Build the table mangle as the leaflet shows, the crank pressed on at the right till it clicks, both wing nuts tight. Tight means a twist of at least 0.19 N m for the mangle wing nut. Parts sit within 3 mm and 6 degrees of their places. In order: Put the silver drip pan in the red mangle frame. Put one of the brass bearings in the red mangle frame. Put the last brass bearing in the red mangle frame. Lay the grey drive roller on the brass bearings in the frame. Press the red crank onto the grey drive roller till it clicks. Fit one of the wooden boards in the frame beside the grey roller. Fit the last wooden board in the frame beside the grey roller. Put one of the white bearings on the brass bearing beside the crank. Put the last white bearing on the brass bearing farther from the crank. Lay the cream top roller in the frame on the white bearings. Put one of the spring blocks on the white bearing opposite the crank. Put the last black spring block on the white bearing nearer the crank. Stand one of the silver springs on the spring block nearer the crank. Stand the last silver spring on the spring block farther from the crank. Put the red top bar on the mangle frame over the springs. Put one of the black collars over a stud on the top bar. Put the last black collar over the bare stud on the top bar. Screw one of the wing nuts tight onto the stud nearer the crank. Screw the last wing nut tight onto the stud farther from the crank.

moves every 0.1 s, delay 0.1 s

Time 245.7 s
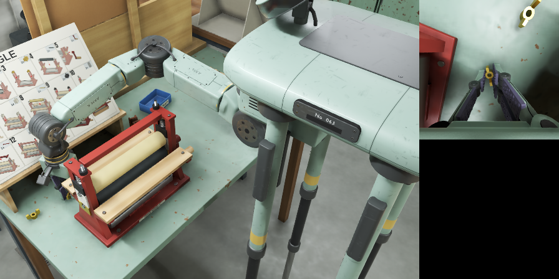C542 R402727439500600500405500530014e464651503

hold
hold
hold
R500495500
R500489500
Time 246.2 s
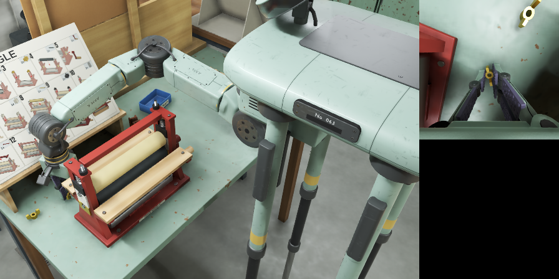C542 R402727439500600500405500530013e464650503

R500479500
R500470500
R500460500
R501457501
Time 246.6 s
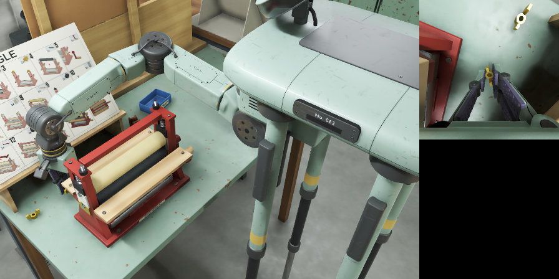C542 R402716439499600500405499530013e466645503

R504455502500498499500
R509457504500496499500
R518461507500492500500e514488511
R527464512500489500500e518496519
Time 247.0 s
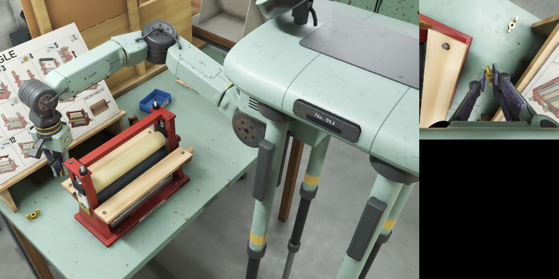C542 R405698440499600500403499526013e470637505

R535468516500486499500e523497524
R540470518500483499500e528492524
R542471518500482499500
R544470519500482499500
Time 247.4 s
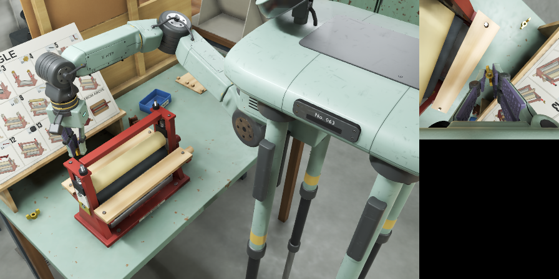C542 R420684447499600500400499505013e482634516

R543470519500482499500
R542471518500482499500
R543471518501482498500e533493517
R544470519501482498500e534492515
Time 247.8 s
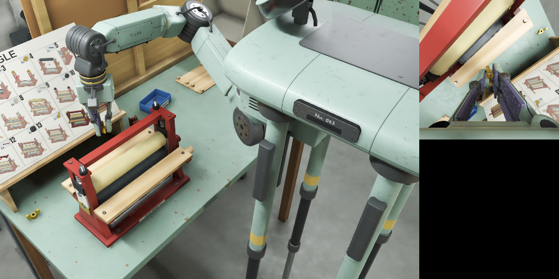C542 R437671455498600499402498479013e496632524

R544470519500481499500e533498515
R543471519500482499500
R541472519500482498500e531499511
R537475516500484498500e528497508
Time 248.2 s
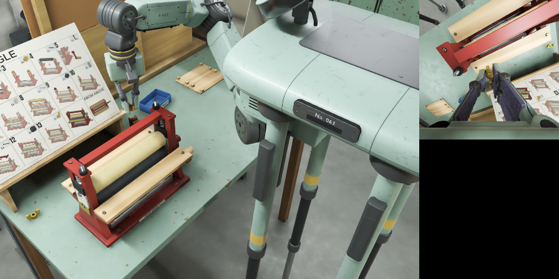C542 R456658464498600499411498454013e510631531

R530484512500487499500e527496506
R522495509500491499500e526495504
R511509505500495499500e517500503
R504516502
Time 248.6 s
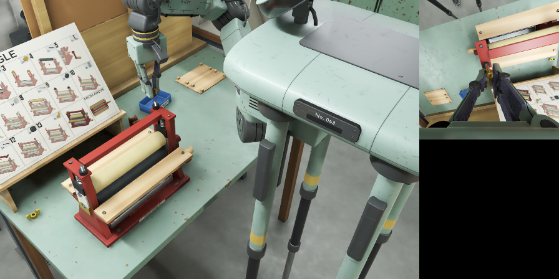C542 R467653469500600499420499440013e520630533

R501513501
hold
hold
hold
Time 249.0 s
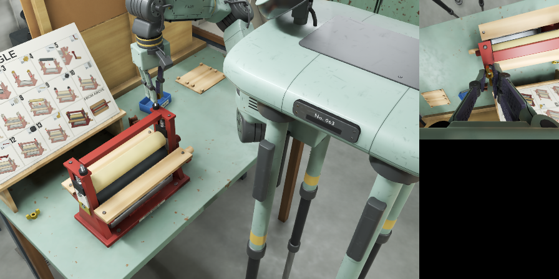C542 R468658469500600499421500439013e521632534

R499501500
R498503500501498500500
R498504500501494500500
R499504500501490500500e500499500
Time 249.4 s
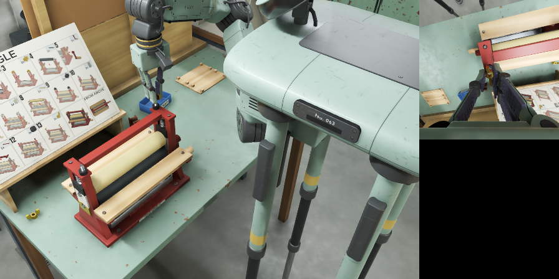C542 R467659469500600500423500436013e519633534

R499504500500486500500e504496499
R500503500500483500500e502499500
R500503500500482500500e501500500
R499503500500482500500e502499500
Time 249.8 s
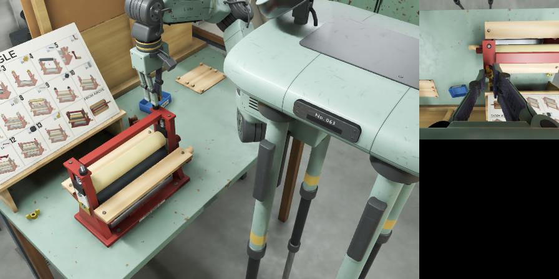C542 R467660469500600500440500420013e520632534

R500503500500483500500
R500503500500485500500e495507502
R500504500500489500500e499503501
R500504500500494500500e504498500
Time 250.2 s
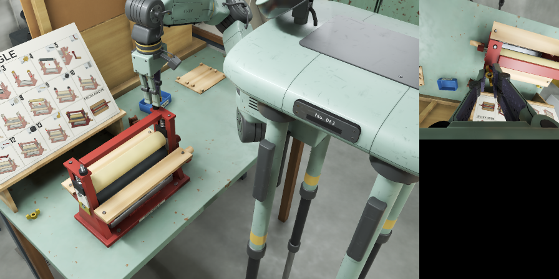C542 R467662469500600500459501409013e520633534

R500504500e504497499
hold
hold
R499503499500504500500
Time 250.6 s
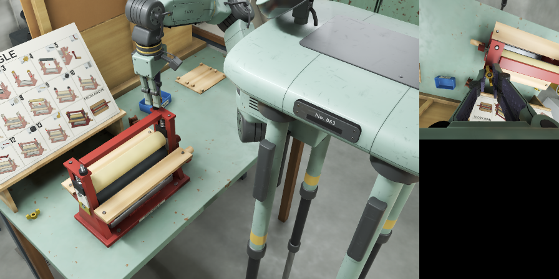C542 R467662469500600501461501408013e521632534

R499503499500522500500
R499503500500542500500
R499503500500552500500e521476491
R499503500500555500500e515484493
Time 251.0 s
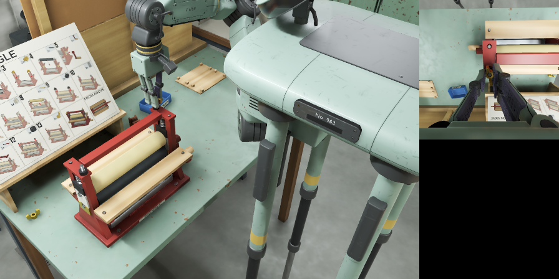C542 R467662469501600501422501438013e527625532

R499503500500555501500e506494497
R499503500500555501500e501500500
R499503500500554500500e498503502
R499503500500554500500e501500500
